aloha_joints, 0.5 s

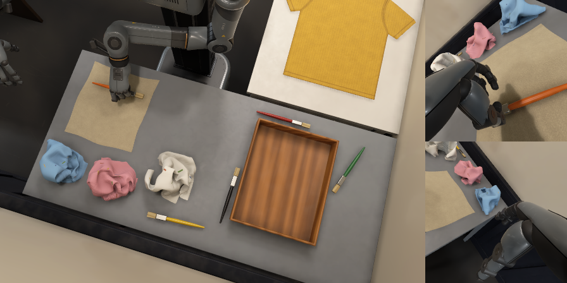R joints -19 39 28 132 64 -85 -17, 407 -409 201, 0 0 -100, 91 42 0, 96, tips 17 -13 122, 29 106 123, 6 107 125, -18 107 121. L joints 3 1 -72 100 -35 -96 80, 343 -102 51, 0 0 -100, -98 -21 0, 13, tips 17 -26 107, 26 -66 109, 6 -44 74, -13 -40 66. Torso joints 720. Base. Camera 647 347 1165, -19 -6 -98, -30 95 0
[0.047, 0.011, -1.256, 1.753, -0.603, -1.668, 1.394, 0.13, 0.017, -0.026, 0.107, 0.026, -0.066, 0.109, 0.006, -0.044, 0.074, -0.013, -0.040, 0.066, -0.327, 0.673, 0.485, 2.306, 1.113, -1.485, -0.301, 1.00, 0.017, -0.013, 0.122, 0.029, 0.106, 0.123, 0.006, 0.107, 0.125, -0.018, 0.107, 0.121, 0.720, 0.000, 0.000, 0.000]

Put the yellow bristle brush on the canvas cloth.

[0.087, 0.109, -1.056, 1.982, -0.508, -1.725, 1.182, 0.13, 0.017, -0.025, 0.107, 0.026, -0.066, 0.109, 0.006, -0.044, 0.075, -0.013, -0.040, 0.066, -0.326, 0.674, 0.486, 2.307, 1.113, -1.486, -0.300, 1.00, 0.017, -0.013, 0.122, 0.029, 0.106, 0.124, 0.006, 0.107, 0.125, -0.018, 0.107, 0.121, 0.720, 0.000, 0.000, 0.000]
